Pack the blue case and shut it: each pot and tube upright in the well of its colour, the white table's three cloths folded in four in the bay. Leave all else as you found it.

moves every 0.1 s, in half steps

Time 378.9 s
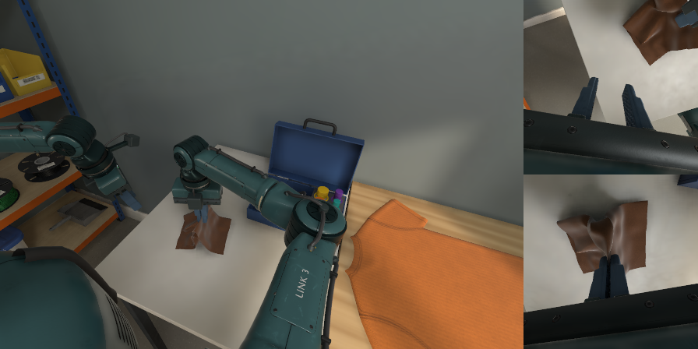C540 R471631362500600500600500499002e529579316 L429618361520597516562500421035e344567345

R503452500500498500500
R509452505
R514458507500496500500
R514468507500488500500e507474499
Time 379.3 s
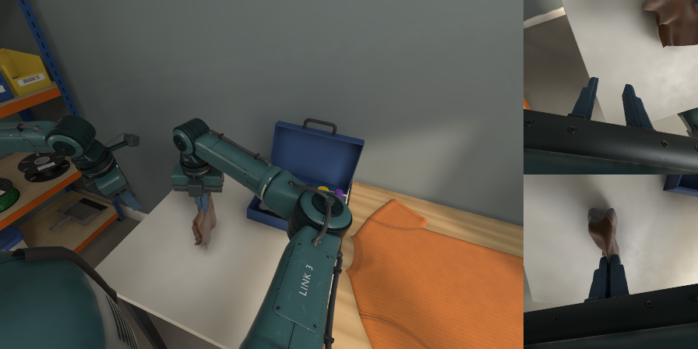C540 R473621363500600500600500500002e530575316 L429618361520597516562500421035e344567345

R511478507499482498500
R509482505499480498500
R509482505500478500500
R514484507500478500500
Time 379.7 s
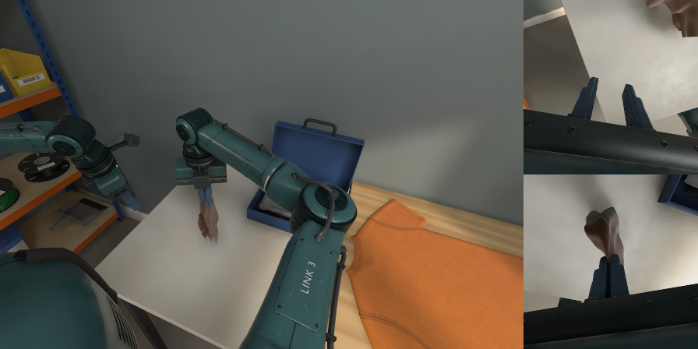C540 R475617364501600500599499513002e531571316 L429618361520597516562500421035e344568345

R515486508500478500500
R515486508500478500500
R515486508500478500500
R515486508500476500500
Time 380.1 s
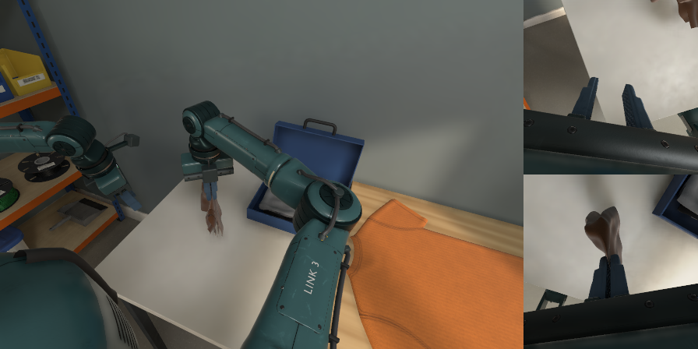C540 R478614366500600500595500531002e532570315 L429618361520597516562500421035e344568345

R515486508500476500500
R515484508500478500500
R515484508500480500500
R515486508500480500500
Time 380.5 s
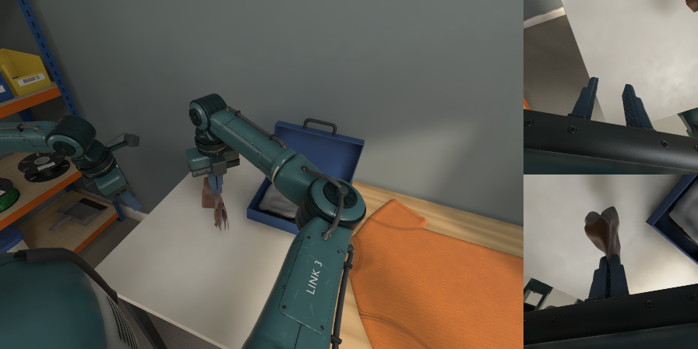C540 R481611368500600500588500547002e532568315 L429618361520597516562500421035e344568345

R514490507500482500500
R508494504500488500500
R504496502500494500500
R501498502500496500500
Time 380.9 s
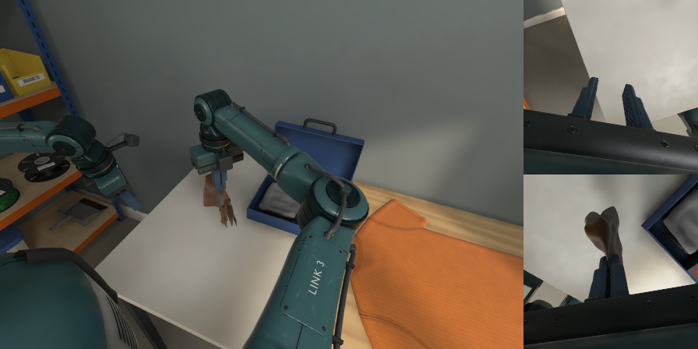C540 R483609369500600500584500555002e533567315 L429618361520597516562500421035e344568345

hold
R500500500
hold
hold
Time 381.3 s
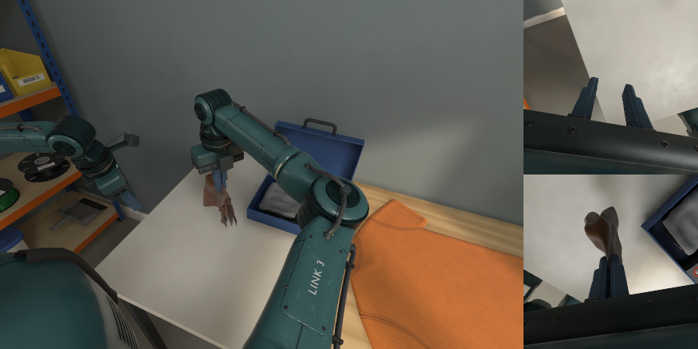C540 R484609369500600500583500556002e533567315 L429618361520597516562500421035e344568345

hold
hold
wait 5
R504500502500498500500
R508498506502496499500
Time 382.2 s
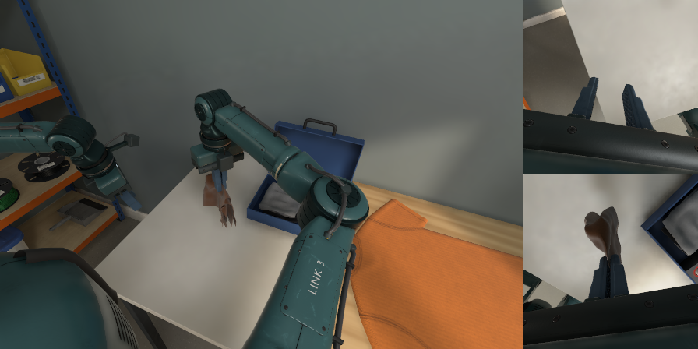C540 R484609369500600500583500556002e533567315 L429618361520597516562500421035e344568345

R516496510505492496500
R523494515509486495500
R529494520511484494500
R534494522511482494500
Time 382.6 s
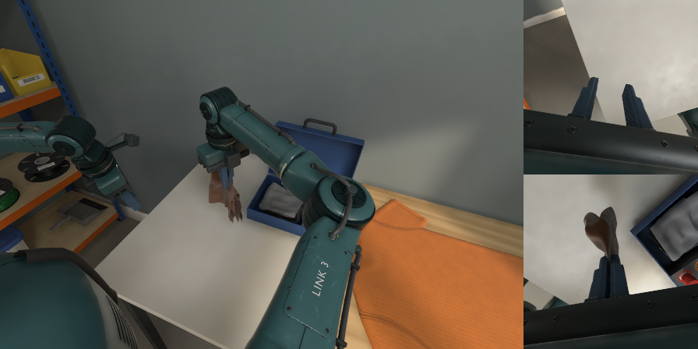C540 R488608372503600505578494563002e535566314 L429618361520597516562500421035e344568345

R534494522512480493500
R534492522512480493500
R534492522512480493500
R535494523511482494500
